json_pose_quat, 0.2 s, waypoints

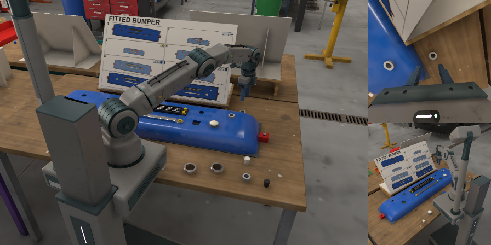R 710 -297 118, -1 0 -100, 98 -18 -1, 46. Base. Camera -637 -560 890, 75 33 -57, 41 -91 0
{"arm": {"position": [0.710, -0.297, 0.118], "rotation": [0.002, -0.769, -0.639, 0.005], "gripper": 0.046}, "base": [0.000, 0.000, 0.000]}

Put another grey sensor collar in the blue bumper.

{"arm": {"position": [0.709, -0.296, 0.119], "rotation": [0.001, -0.769, -0.639, 0.004]}, "base": [0.020, 0.000, 0.000]}
